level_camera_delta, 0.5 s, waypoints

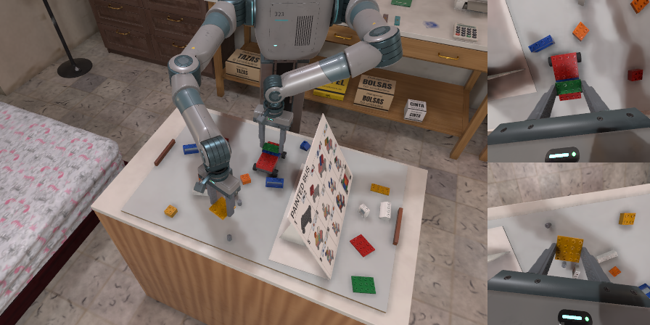R -90 933 634, 0 100 0, -77 0 64, 63. L 84 928 897, 0 100 0, -92 0 39, 63. Base. Camera 1876, -2 75 66, 100 2 0

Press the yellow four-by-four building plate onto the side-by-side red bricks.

R500500500500500500490 L501512499500500500490 B500500500
